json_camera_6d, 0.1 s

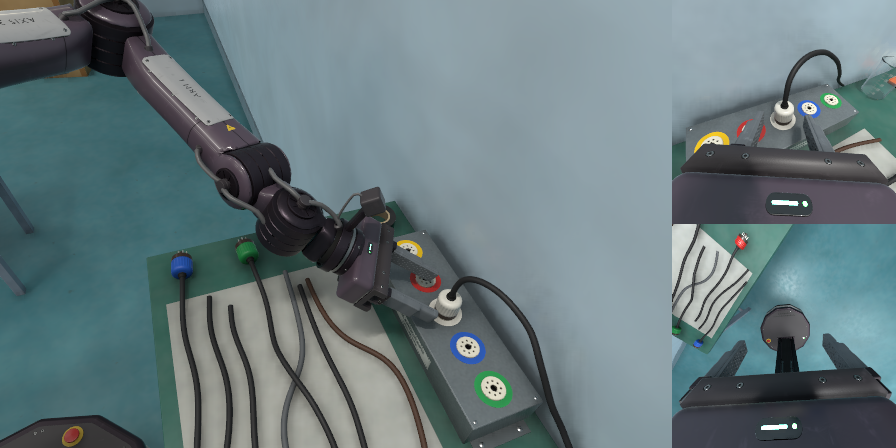R -275 149 148, -5 69 72, -42 64 -64, 110. L 121 91 586, 86 45 26, -16 71 -69, 56. Camera 567, 4 -69 -72
{"right": {"position": [-0.275, 0.149, 0.148], "rotation": [0.907, 0.330, -0.261, -0.418, 0.640, -0.645], "gripper": 0.110}, "left": {"position": [0.121, 0.091, 0.586], "rotation": [0.492, -0.545, -0.679, -0.165, 0.708, -0.687], "gripper": 0.056}}

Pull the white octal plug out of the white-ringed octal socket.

{"right": {"position": [-0.274, 0.149, 0.148], "rotation": [0.907, 0.330, -0.261, -0.418, 0.640, -0.644], "gripper": 0.110}, "left": {"position": [0.142, 0.101, 0.592], "rotation": [0.488, -0.545, -0.682, -0.165, 0.710, -0.685], "gripper": 0.044}}
